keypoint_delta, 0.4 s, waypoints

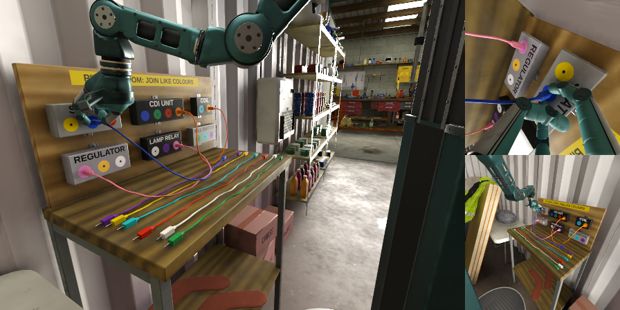R -337 70 575, -63 66 41, -55 -75 36, 33, tips 0 30 107, 18 10 153, -21 12 152. Base. Camera 267, 0 27 96, 100 2 0

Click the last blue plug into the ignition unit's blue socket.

R507494496503503498498497501t500500500i504502499m499501499
